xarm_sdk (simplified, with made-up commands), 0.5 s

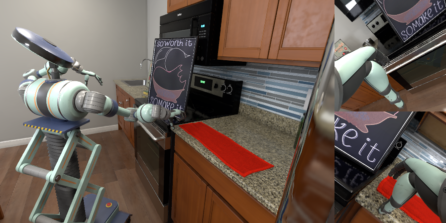R 362 -605 955, 44 -27 -86, 72 -46 52, 82, tips 15 -2 125, 24 94 126, 7 95 126, -10 40 66. L 456 109 1116, 13 -11 -99, -76 63 -17, 96, tips 15 12 123, 21 -106 124, 4 -106 125, -13 -107 122. Camera -691 -866 1388, 90 29 -32, 32 -95 3
right.set_servo_cartesian([361.7, -605.0, 954.7, 148.8, -0.8, 57.8])
right.set_gripper_position(723)
right.move_thumb(14.5, -1.8, 124.9)
right.move_index(24.2, 94.4, 125.6)
right.move_middle(6.7, 95.2, 125.8)
right.move_ring(-9.9, 40.0, 65.8)
left.set_servo_cartesian([456.4, 108.7, 1115.7, -170.2, 0.0, -129.7])
left.set_gripper_position(850)
left.move_thumb(15.0, 12.0, 123.1)
left.move_index(21.1, -105.6, 124.2)
left.move_middle(4.0, -106.2, 125.3)
left.move_ring(-12.6, -106.9, 121.5)

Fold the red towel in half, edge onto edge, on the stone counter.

right.set_servo_cartesian([359.5, -599.8, 917.4, 148.9, -0.8, 57.3])
right.move_thumb(14.6, -1.7, 124.9)
right.move_index(24.1, 94.6, 125.5)
right.move_middle(6.7, 95.4, 125.8)
right.move_ring(-9.9, 39.8, 65.8)
left.set_servo_cartesian([456.7, 108.4, 1115.9, -170.2, 0.0, -129.7])
